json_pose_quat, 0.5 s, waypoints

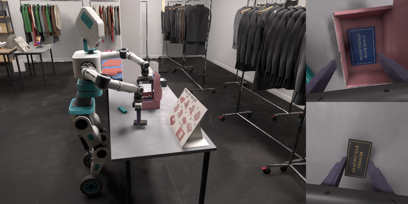R 400 -392 822, 0 0 -100, -20 -98 0, 57. L 517 3 903, 1 -1 -100, 100 6 1, 114. Base. Camera 193 -1927 1628, 19 90 -38, 98 -20 1
{"right": {"position": [0.400, -0.392, 0.822], "rotation": [0.001, 0.995, -0.100, 0.000], "gripper": 0.057}, "left": {"position": [0.517, 0.003, 0.903], "rotation": [0.008, 0.687, 0.727, -0.001], "gripper": 0.114}, "base": [0.000, 0.000, 0.000]}

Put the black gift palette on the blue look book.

{"right": {"position": [0.436, -0.301, 0.899], "rotation": [0.002, 0.998, -0.067, -0.001], "gripper": 0.047}, "left": {"position": [0.409, -0.042, 0.911], "rotation": [0.040, 0.631, 0.775, -0.023], "gripper": 0.061}}
